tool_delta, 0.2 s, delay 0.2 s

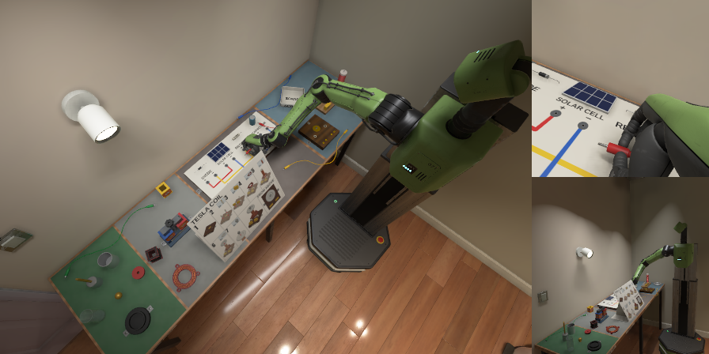R -77 1193 718, -27 95 -14, -74 -12 66, 0, tips 17 35 106, 19 55 107, 7 45 62, -10 43 56. Base. Camera 1238, 1 90 44, 100 -1 0

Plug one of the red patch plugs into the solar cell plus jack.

R505507495502486467499t501507497i501493496m500500500r500500500 B500500500
